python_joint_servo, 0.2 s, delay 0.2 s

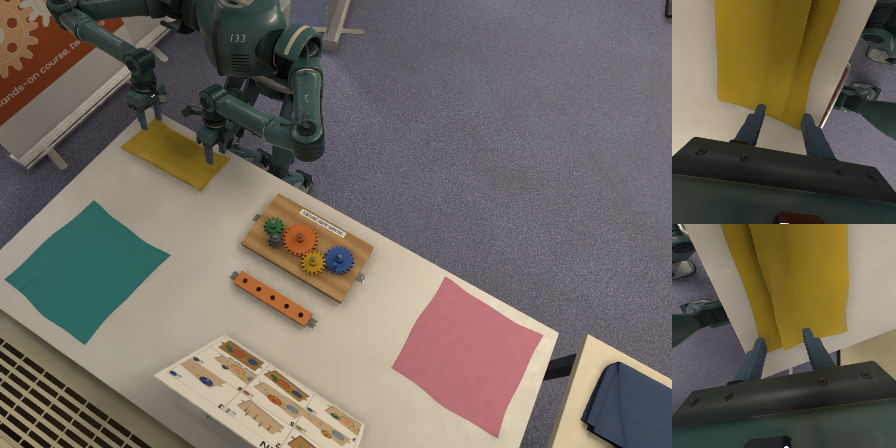R joints 92 47 -92 135 -104 88 -2, 362 -143 836, 26 0 -97, 97 -1 26, 51. L joints 98 38 -98 133 -102 85 6, 356 104 835, 25 0 -97, -97 -1 -25, 50. Torso joints 258. Base. Camera 857 749 1955, -40 -17 -90, -50 86 6
right.servo_j([1.614, 0.820, -1.603, 2.350, -1.811, 1.540, -0.029])
right.gripper.move(0.051)
left.servo_j([1.718, 0.660, -1.707, 2.316, -1.774, 1.479, 0.105])
left.gripper.move(0.050)
torso.move(0.258)
base.move(0.000, 0.000, 0.000)

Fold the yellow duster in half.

right.servo_j([1.663, 0.817, -1.558, 2.341, -1.634, 1.576, -0.040])
right.gripper.move(0.055)
left.servo_j([1.759, 0.666, -1.653, 2.304, -1.597, 1.505, 0.073])
left.gripper.move(0.055)
torso.move(0.260)
